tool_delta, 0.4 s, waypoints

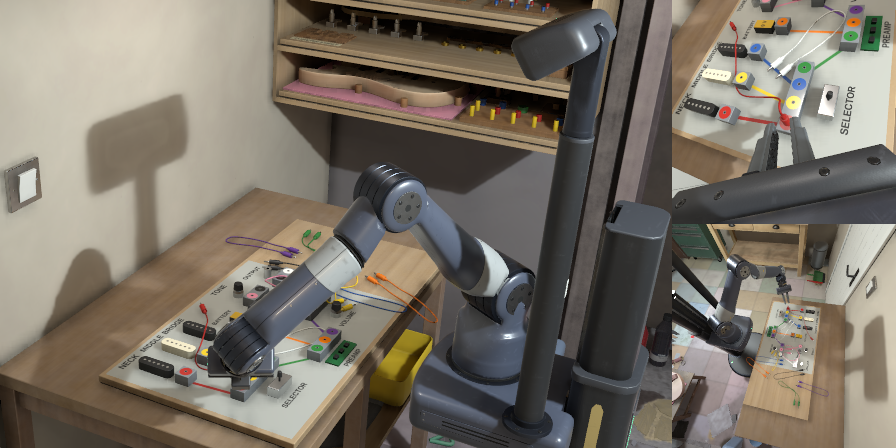R -122 944 1357, -6 71 70, 100 0 8, 17. Base. Camera 1035, 2 43 90, 100 -5 0

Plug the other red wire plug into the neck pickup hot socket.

R531494500501499468500 B500500500
